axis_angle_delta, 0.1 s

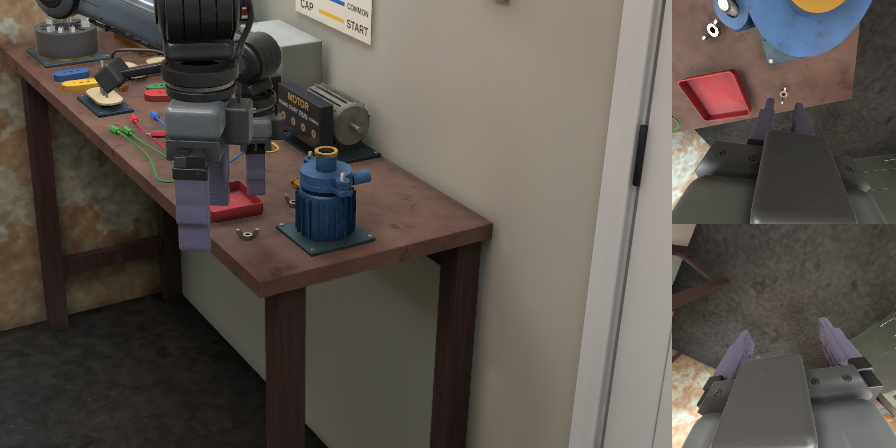R 363 -552 1175, 0 0 -100, 0 -100 0, 94. L 310 129 919, 1 0 -100, 18 -98 0, 28. Base. Camera 557 -1520 1622, -6 90 -42, 100 8 1

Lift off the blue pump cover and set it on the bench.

right position: 0.0 0.0 0.0
left position: 2.2 0.5 5.0; rotation: -0.19 0.20 -0.96 1.8; gripper: 5.8
base: 0.0 0.0 0.0
